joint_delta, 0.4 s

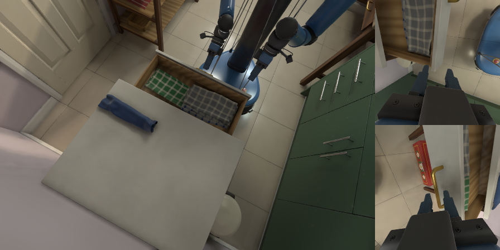R joints -19 -33 122 -18 -47 -65, 378 -165 725, 70 1 -71, 71 1 70, 28. L joints -32 -8 134 -10 -106 -67, 391 67 836, 38 -3 -93, -92 8 -38, 40. Torso joints 587. Base. Camera 978 -50 1521, -30 -6 -95, -45 89 8

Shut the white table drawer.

R514528454505523492500 B500500500
